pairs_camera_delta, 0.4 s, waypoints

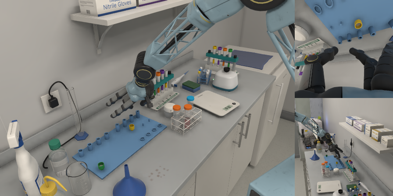R -48 28 1112, -16 53 84, -92 23 -32, 34, tips 0 -30 176, 30 122 159, 0 27 178, -30 124 157. Base. Camera 1592, -5 -87 -50

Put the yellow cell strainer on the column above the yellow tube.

position x=-24 y=+61 z=-22 rotation rx=-0.3 ry=-3.7 rz=-2.8 grip=+1 thumb thumb_x=+0 thumb_y=+0 thumb_z=+0 index index_x=+0 index_y=+4 index_z=-4 middle middle_x=+0 middle_y=+0 middle_z=+0 ring ring_x=+0 ring_y=+0 ring_z=+0 | base forward=+0 left=+0 turn_left=+0.0
